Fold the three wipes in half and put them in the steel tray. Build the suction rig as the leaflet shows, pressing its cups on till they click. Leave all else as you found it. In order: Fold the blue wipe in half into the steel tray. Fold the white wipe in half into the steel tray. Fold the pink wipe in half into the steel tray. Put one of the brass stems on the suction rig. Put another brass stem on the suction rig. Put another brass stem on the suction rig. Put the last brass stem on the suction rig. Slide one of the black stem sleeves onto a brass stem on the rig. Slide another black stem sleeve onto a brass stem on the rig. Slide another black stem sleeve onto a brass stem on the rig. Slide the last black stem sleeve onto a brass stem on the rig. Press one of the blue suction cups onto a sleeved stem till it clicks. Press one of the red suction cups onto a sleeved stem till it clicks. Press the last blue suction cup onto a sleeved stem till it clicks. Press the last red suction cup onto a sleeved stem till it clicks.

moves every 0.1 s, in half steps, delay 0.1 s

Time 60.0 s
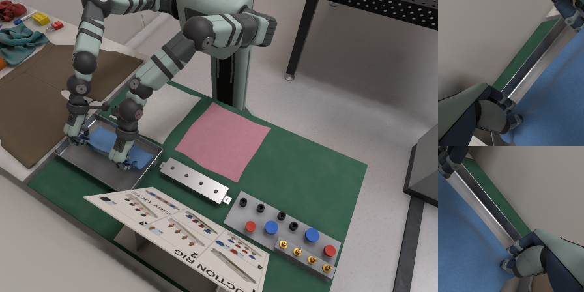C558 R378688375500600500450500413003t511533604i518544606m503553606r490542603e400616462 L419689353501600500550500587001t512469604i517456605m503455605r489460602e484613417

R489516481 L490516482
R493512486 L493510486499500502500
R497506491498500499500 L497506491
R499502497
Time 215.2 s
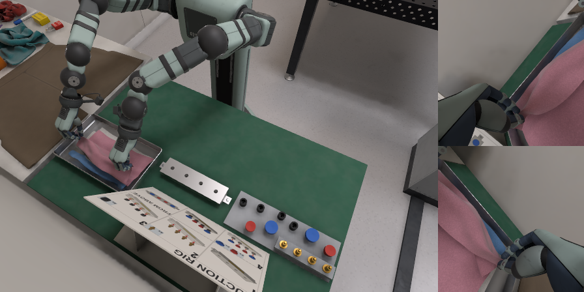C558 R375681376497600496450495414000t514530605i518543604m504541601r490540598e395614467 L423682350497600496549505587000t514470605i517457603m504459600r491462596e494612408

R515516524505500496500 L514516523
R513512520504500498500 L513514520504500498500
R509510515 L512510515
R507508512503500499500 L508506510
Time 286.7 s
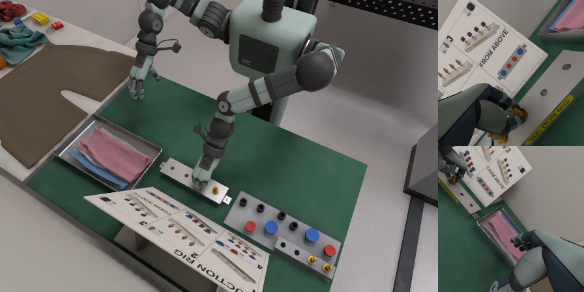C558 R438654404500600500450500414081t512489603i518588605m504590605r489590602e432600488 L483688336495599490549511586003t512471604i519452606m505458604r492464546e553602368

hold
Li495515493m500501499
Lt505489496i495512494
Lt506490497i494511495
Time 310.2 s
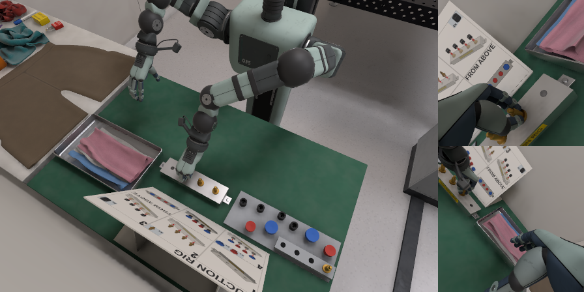C558 R438654404500600500450500414081t512489603i518588605m504590605r489590602e432600488 L471688343495600497550505587005t513471604i520453605m505454604r492463546e544604373

hold
hold
Lt502487495i498511495m500503498
Lt501490497i498510496m500502499
hold
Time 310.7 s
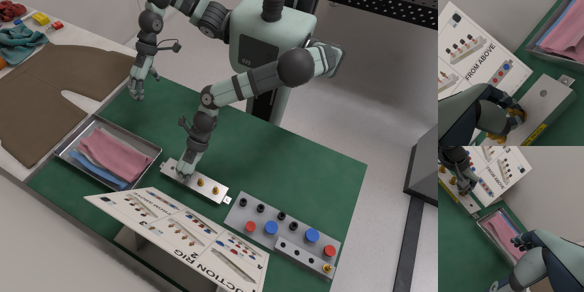C558 R438654404500600500450500414081t512489603i518588605m504590605r489590602e432600488 L471688343495600497550505587005t513471604i520453605m506454604r492463546e544604373

hold
hold
hold
hold
hold
hold
hold
hold
hold
hold
Lt503489497
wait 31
Lt504489496i498509497
hold
Lt504488495
Lt503486495i497511495m499504498
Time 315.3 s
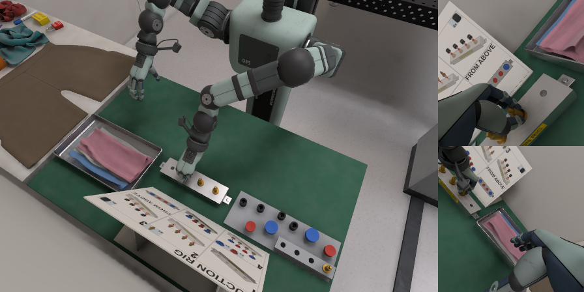C558 R438654404500600500450500414081t512489603i518588605m504590605r489590602e432600488 L471688343495600497550505587005t513471604i521453606m506454604r492463546e544604373

Lt502490497i498508497m500503499
Lt500497499i499502499m500501499
Lt500501500i500499500m500499500
hold
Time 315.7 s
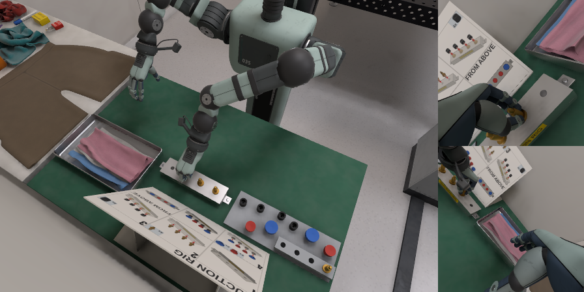C558 R438654404500600500450500414081t512489603i518588605m504590605r489590602e432600488 L471688343495600497550505587005t513471604i521453606m505454604r492463546e544604373

Lt500501500i500499500m500498500
Lt500501500i500499500
Lt500504500i500497500m501495500
Lt500508500i499491499m500492500r500501503
Lt500511500i499489499m500489501r500501504
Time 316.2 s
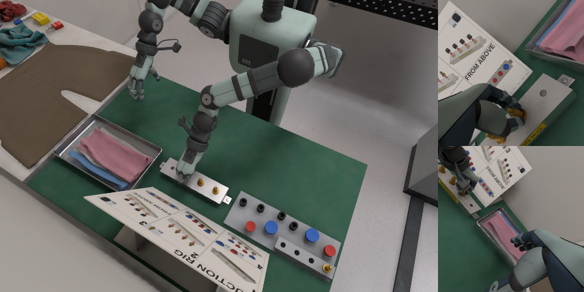C558 R438654404500600500450500414081t512489603i518588605m504590605r489590602e432600488 L471688343495600497550505587010t513474604i521450606m506451604r492463546e544604373

Lt500507500i499492500r500501504
Lt500502500r500501505
Lr500501504
Lr500501504
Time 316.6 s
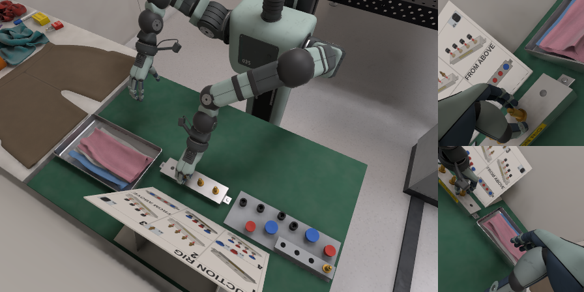C558 R438654404500600500450500414081t512489603i518588605m504590605r489590602e432600488 L471688343495600497550505587029t513482604i520440605m506441605r492465551e544604373

hold
L502494501
L503480502
L507466497r500500501
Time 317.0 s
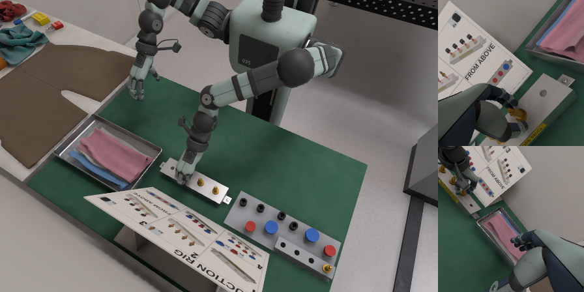C558 R438654404500600500450500414081t512489603i518588605m504590605r489590602e432600488 L471688343495600497550505587028t513481604i520440606m506441605r492466555e544604373

L520452487503500495500
L533450476507500490500
L541468470
L548488467
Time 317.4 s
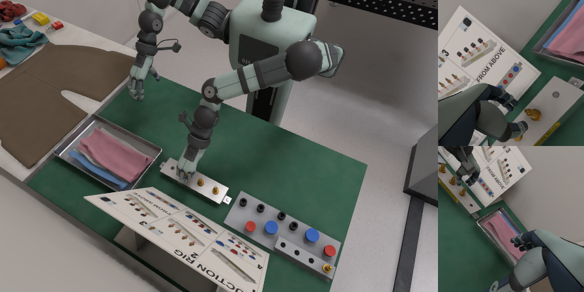C558 R438654404500600500450500414081t512489603i518588605m504590605r489590602e432600488 L475679341499600499550501587028t513481604i520440606m506440605r492466556e548599374

L552498465
L554498461
L554498461
L557498461
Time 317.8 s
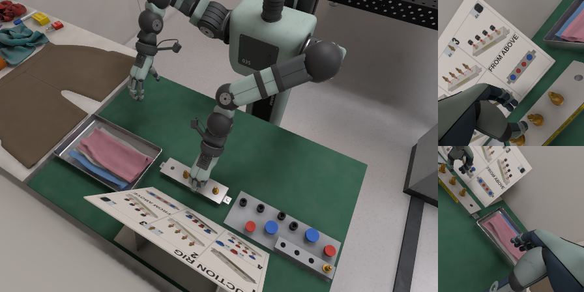C558 R438654404500600500450500414081t512489603i518588605m504590605r489590602e432600488 L485678333499600500550500587028t513481604i520440606m506440605r492466556e557597370

L560498460
L562498460
L563498458
L565498456498500499500e553508482
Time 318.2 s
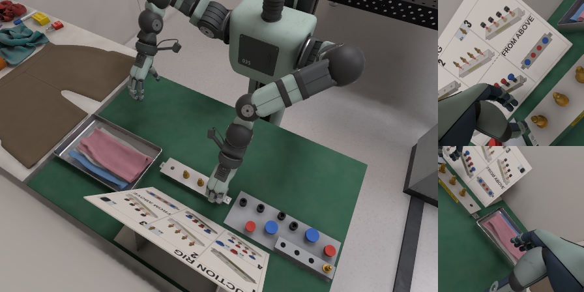C558 R438654404500600500450500414081t512489603i518588605m504590605r489590602e432600488 L497677324499600500550500587028t513481604i520440606m506440605r492466556e568596366

L566500455
L566500457
L567498456
L567498456
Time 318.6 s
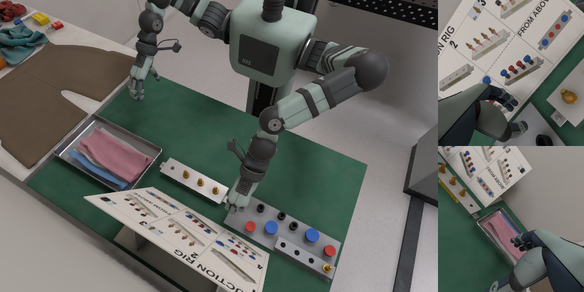C558 R438654404500600500450500414081t512489603i518588605m504590605r489590602e432600488 L511678315500600500550500587028t513481604i520440606m506440605r492466556e580598363

L568498454
L568498454
L570498455
L569498457
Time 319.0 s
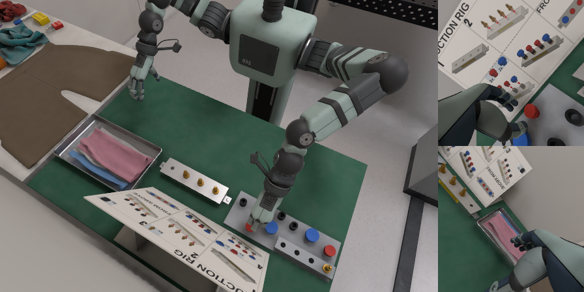C558 R439654404500600500450500414081t512489603i518588605m504590605r489590602e432600488 L524677306500600500550500587028t513481604i520440606m506441605r492466556e591600362

L569500457
L566498455e533522493
L566498455
L566500457
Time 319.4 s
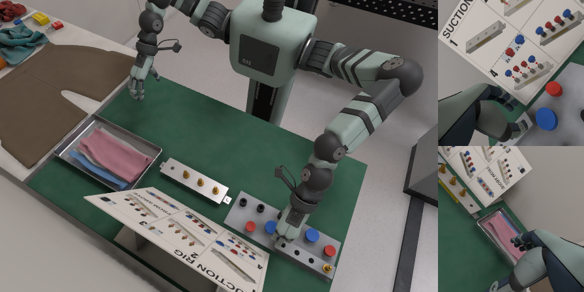C558 R439654404500600500450500414081t512489603i518588605m504590605r489590602e432600488 L540677295500600499550501587028t513481604i520440606m506440605r492466556e600603362

L565498459
L563498458
L561498458
L560502460
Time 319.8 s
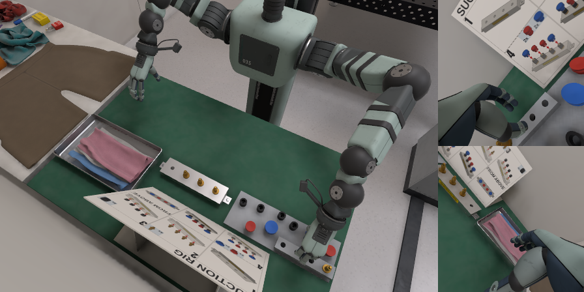C558 R439654404500600500450500414081t512489603i518588605m504590605r489590602e432600488 L554677285500600500550501587028t513481604i520440606m506440605r492466556e606606361

L562510460
L558518462
L542530472
L520534487500500500500
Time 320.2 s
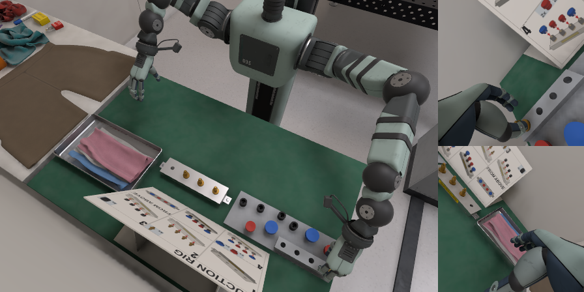C558 R439654404500600500450500414081t512489603i518588605m504590605r489590602e432600488 L568680276500600500550500587028t513481604i520440606m506441605r492466556e607611359

L507532497
L502526501
L501514503
hold
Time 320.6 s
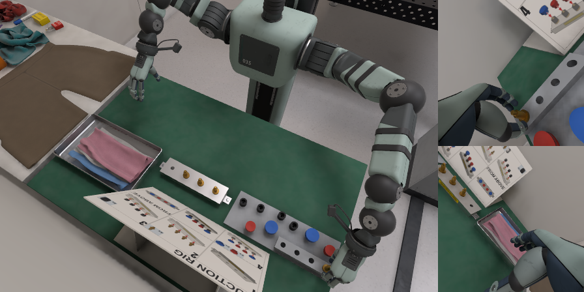C558 R439654404500600500450500414081t512489603i518588605m504590605r489590602e432600488 L570687274500600500550500587028t513481604i520440606m506440605r492466556e607615358

hold
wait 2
L498498503
hold
L498498503
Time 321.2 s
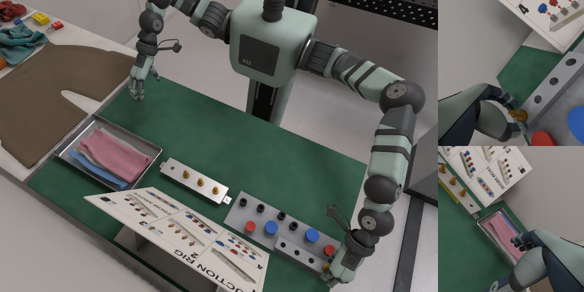C558 R439654404500600500450500414081t512489603i518588605m504590605r489590602e432600488 L570688274500600500550500587028t513481604i520440606m506440605r492466556e607615357

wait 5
Li500502499m500501500
Lt499496500i500506499m500505500
Li500505500
Lm500505500
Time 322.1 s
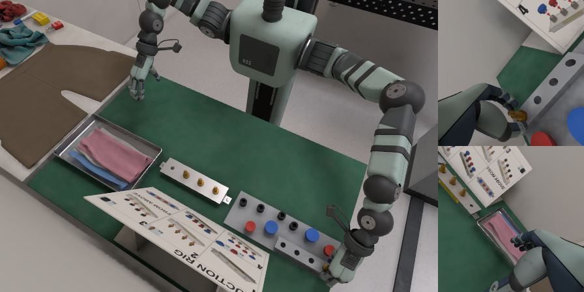C558 R439654404500600500450500414081t512489603i518588605m504590605r489590602e432600488 L570688274500600500550500587024t513480604i520444605m506443605r492466556e607615357

Lt500496500i500504500m500505500
Li500505500m500505500
Lt500497500i500505500m500505500
Lt500496500i500505500m500505500
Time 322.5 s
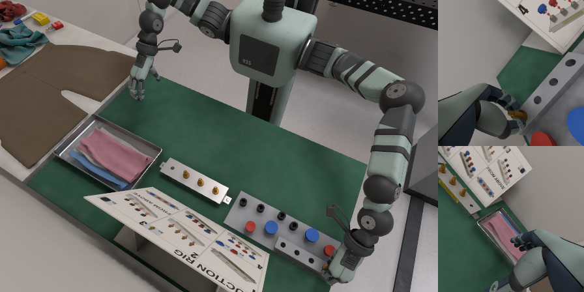C558 R439654404500600500450500414081t512489603i518588605m504590605r489590602e432600488 L570688274500600500550500587014t513476604i520449605m506449605r492466556e607615357

Li500505500m500505500
Lt500496500i500505500m500505500
Lt500501500i500505500m500500499
Lt500497499i500502499m500502499
